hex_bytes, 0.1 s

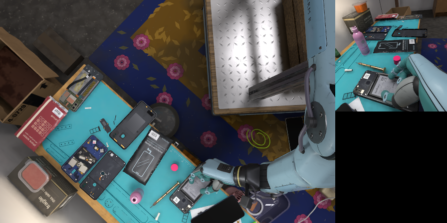R 81 863 -128, -47 71 -53, -74 0 67, 16, tips 15 25 124, 15 68 125, 6 43 73, -10 41 66, -21 39 60. Camera 892, -2 99 12, 100 2 0

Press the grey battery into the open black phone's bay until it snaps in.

7E7801819800800800CDC800800800800800800800800800800800800800800800
